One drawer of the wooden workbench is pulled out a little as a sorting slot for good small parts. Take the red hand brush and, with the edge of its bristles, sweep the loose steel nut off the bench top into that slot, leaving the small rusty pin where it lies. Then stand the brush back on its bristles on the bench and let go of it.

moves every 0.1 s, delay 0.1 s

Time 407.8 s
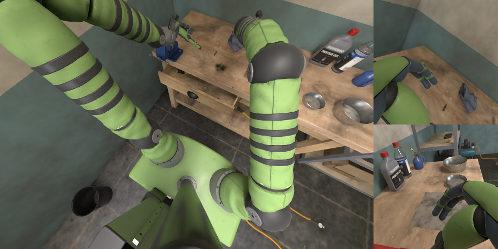C568 R607626411537577553584497445088t515489643i523592644m506592644e552554306 L513608410582553521527495404118t515527641i523390644m506390644e435520309

hold
hold
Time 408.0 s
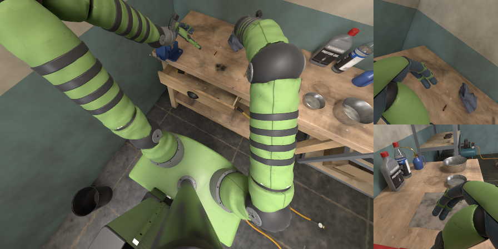C568 R607626411537577553584497445088t515489643i523592644m506592644e552554306 L513608410582553521527495404118t515527641i523390644m506390644e435520309

hold
hold
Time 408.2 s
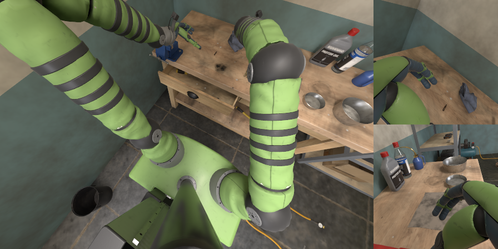C568 R607626411537577553584498445088t515489643i523592644m506592644e552554306 L513608410582553521527495404118t515527641i523390644m506390644e435520309

hold
hold
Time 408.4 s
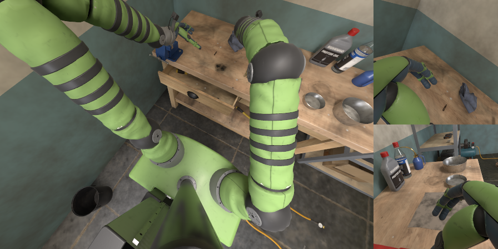C568 R607626411537577553584498445088t515489643i523592644m506592644e552554306 L513608410582553521527495404118t515527641i523390644m506390644e435520309

done
